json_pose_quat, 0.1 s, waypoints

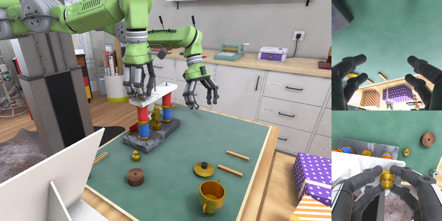R 553 -70 206, 0 0 -100, 17 -99 0, 11, tips 19 -14 146, 18 13 146, -18 12 146, -18 -12 146. L 669 151 113, 38 -20 -90, 48 88 0, 68, tips 18 42 146, 18 -42 146, -18 -42 147, -18 42 146. Base. Camera 935 -497 424, -50 74 -45, 83 56 -1
{"right": {"position": [0.553, -0.070, 0.206], "rotation": [0.001, 0.996, 0.085, 0.002], "gripper": 0.011, "thumb": [0.019, -0.014, 0.146], "index": [0.018, 0.013, 0.146], "middle": [-0.018, 0.012, 0.146], "ring": [-0.018, -0.012, 0.146]}, "left": {"position": [0.669, 0.151, 0.113], "rotation": [0.216, 0.240, 0.945, -0.054], "gripper": 0.068, "thumb": [0.018, 0.042, 0.146], "index": [0.018, -0.042, 0.146], "middle": [-0.018, -0.042, 0.147], "ring": [-0.018, 0.042, 0.146]}, "base": [0.000, 0.000, 0.000]}

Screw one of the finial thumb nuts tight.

{"right": {"position": [0.554, -0.071, 0.206], "rotation": [-0.001, 0.975, 0.223, 0.001], "gripper": 0.019, "thumb": [0.019, -0.018, 0.147], "index": [0.018, 0.018, 0.146], "middle": [-0.018, 0.019, 0.147], "ring": [-0.018, -0.019, 0.147]}, "left": {"position": [0.670, 0.150, 0.113], "ring": [-0.018, 0.042, 0.147]}, "base": [0.000, 0.000, -0.001]}
